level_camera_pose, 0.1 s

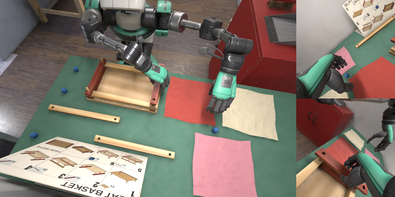R 50 602 415, 0 100 2, 100 0 -9, 22, tips 15 29 124, 21 67 126, 4 65 125, -13 63 122, -27 63 109. L 255 549 291, 0 100 0, 24 0 97, 59, tips 15 -10 124, 21 -84 126, 4 -84 125, -13 -85 122, -28 -87 109. Base. Camera 1511, 1 88 48, 100 -1 0
R513651354500600502600500491022t500500500i500500500m500500500r500500500l500500500 L564637323500600500524500597059t500500500i500500500m500500500r500500500l500500500 B500500500

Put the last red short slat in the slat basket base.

R513652354500600502600500491008t499526490i499483495m501493498r501496499 L564637323500600500524500597060
